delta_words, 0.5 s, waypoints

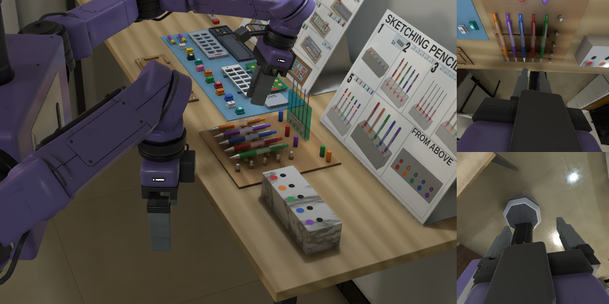R -80 707 866, 0 100 0, -2 0 -100, 94. L 75 806 1403, -30 95 -10, 24 -3 -97, 22. Base. Camera 953, 1 56 83, 100 -2 0

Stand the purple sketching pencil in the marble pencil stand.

R right 0 tipaway 0 L left 28 down 90 away 58 tipnear 2 ccw 9 tipleft 11 B500500500
